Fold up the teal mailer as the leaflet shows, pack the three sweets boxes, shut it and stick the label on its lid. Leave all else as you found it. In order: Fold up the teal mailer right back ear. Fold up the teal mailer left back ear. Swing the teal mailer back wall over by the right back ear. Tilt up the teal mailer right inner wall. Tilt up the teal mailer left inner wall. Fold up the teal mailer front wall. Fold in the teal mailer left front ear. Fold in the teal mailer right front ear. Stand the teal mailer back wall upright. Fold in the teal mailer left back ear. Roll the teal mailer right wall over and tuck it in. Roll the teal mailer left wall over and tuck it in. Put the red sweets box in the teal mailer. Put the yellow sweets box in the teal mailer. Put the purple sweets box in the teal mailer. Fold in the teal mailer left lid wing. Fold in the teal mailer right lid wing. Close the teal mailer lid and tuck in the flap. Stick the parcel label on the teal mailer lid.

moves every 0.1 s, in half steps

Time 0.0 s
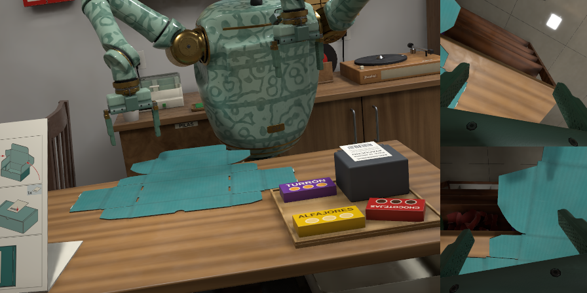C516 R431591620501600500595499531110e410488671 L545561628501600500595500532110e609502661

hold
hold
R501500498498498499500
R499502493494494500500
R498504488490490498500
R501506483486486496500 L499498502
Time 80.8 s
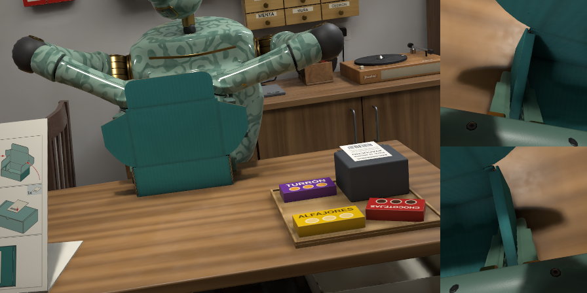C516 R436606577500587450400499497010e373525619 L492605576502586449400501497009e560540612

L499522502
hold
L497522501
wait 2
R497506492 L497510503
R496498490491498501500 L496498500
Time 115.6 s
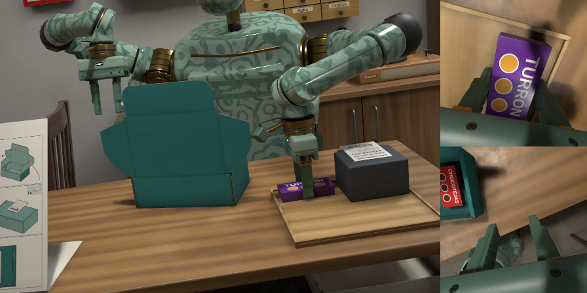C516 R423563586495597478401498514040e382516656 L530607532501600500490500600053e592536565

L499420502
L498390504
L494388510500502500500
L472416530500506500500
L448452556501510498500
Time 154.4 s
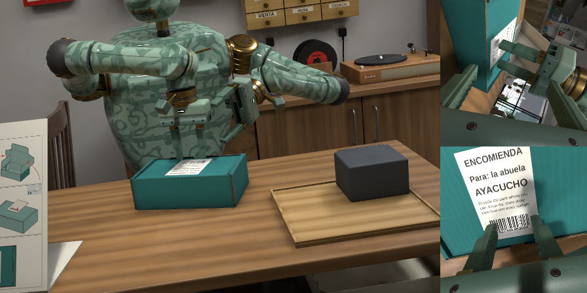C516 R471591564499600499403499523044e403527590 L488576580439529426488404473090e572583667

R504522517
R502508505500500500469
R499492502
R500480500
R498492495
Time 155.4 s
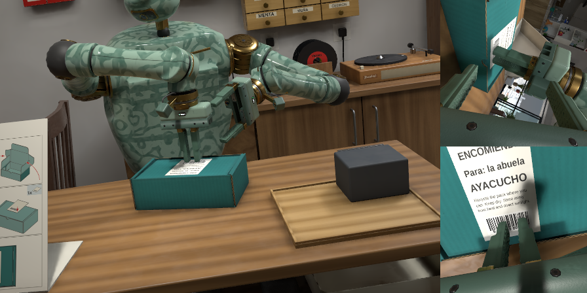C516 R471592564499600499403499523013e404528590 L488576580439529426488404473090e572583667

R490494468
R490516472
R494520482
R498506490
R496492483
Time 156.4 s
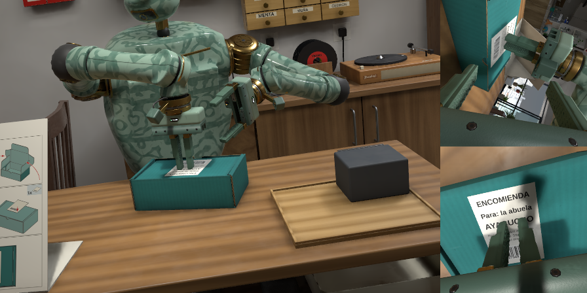C516 R468592552499600499403499523013e406530589 L488576580439529426488404473090e572582667

R494492484
R493482471
R492494468
R492516473
R494520482
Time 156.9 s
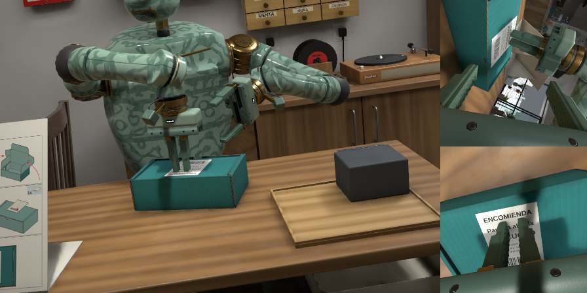C516 R466592546498600499403499523013e409532589 L488576580439529426488404473090e572583667

R498504495498500499540
R497472512500500500540
R495436533500500500540
R492414560500500500537
R490420580
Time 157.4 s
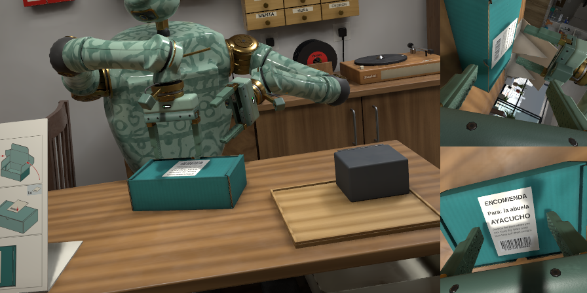C516 R465582551499600499403499523091e404525591 L488576580439528426488404473090e572583667

R490426587
R491428588
R491426589e464446528
R490432585e471450529
R494456556
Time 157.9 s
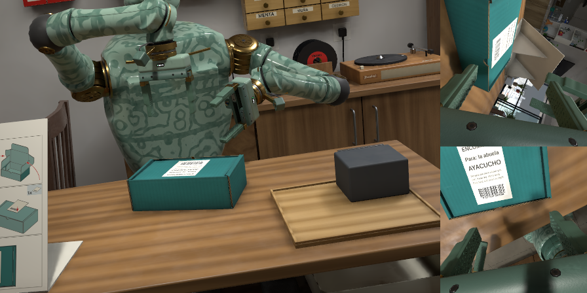C516 R463565571499600498403499523090e394511597 L488576580439529426488404473090e572583667

R497482523
hold
hold
hold
hold
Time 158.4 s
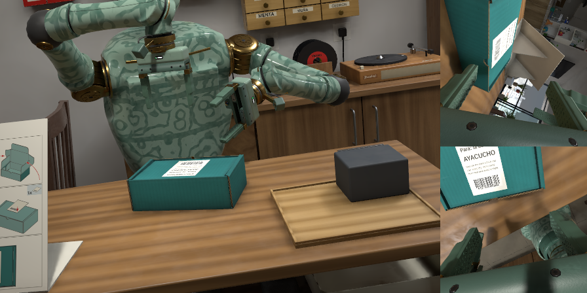C516 R462561575498600499403499524090e393509598 L488576580439529426488404473090e572583667

L499498502
hold
hold
L499498502
hold
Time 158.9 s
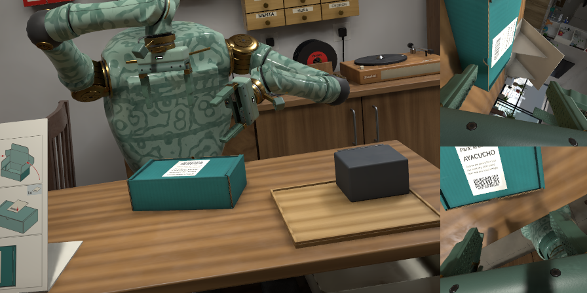C516 R462561575498600499403499524090e393510598 L488576580439529426488404473090e572582667

hold
hold
hold
hold
hold
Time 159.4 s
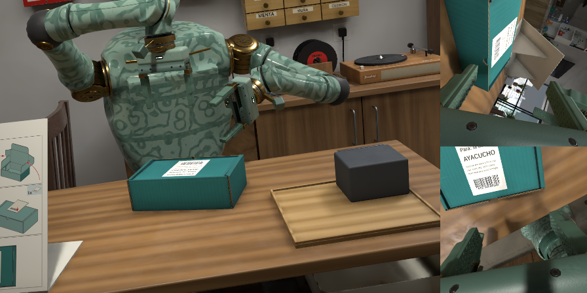C516 R462561575498600499403499524090e393510598 L488576580439529426488404473090e572582667

done
